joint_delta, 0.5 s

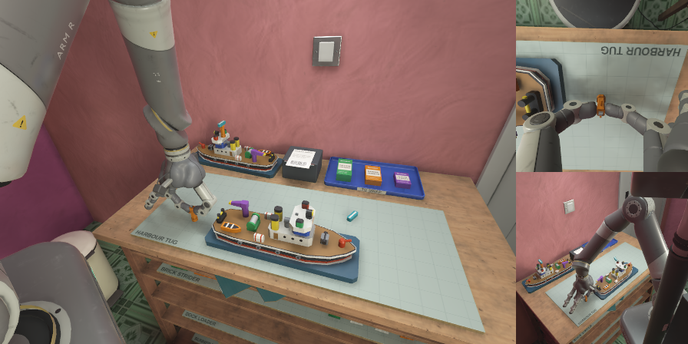R joints -8 35 34 121 -46 39 -57, 417 276 41, 0 0 -100, -42 91 0, 10, tips 0 -19 158, 30 124 157, 0 14 160, -30 124 157. Torso joints 702. Base. Camera 191 -269 505, 56 64 -53, 73 -68 -5

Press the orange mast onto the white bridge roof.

R516483515501512518477490t500515490i500493506m500475483r500491507
